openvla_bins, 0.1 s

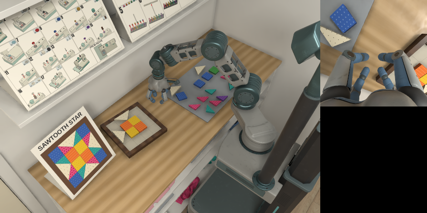R -9 -47 1569, 0 65 76, -83 42 -36, 41, tips 0 -30 158, 30 0 157, 0 30 158, -30 0 158. Base. Camera 1229, -1 -65 -76

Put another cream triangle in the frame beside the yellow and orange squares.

143 115 140 128 140 141 65 128 128 128 128 128 128 128 128 128 128 128 128 128 128 128
